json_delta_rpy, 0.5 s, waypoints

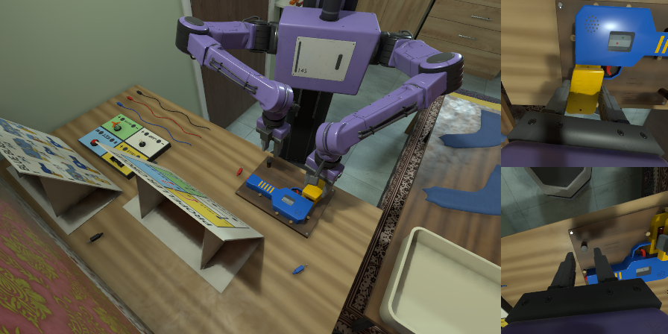R 460 -123 97, -1 1 -100, 47 88 0, 36. L 558 37 67, 0 1 -100, -54 -84 0, 53. Base. Camera 1034 -81 707, -62 -12 -78, -20 98 1

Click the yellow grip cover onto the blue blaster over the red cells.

{"right": {"position": {"x": -1.2, "y": -4.5, "z": 0.1}, "rotation": {"roll": -0.6, "pitch": -0.8, "yaw": 4.6}}, "left": {"position": {"x": 0.3, "y": 0.1, "z": -1.7}, "rotation": {"roll": -0.2, "pitch": 0.0, "yaw": 0.1}, "grip": 0.44}, "base": {"forward": -0.2, "left": 0.0, "turn_left": 0.0}}
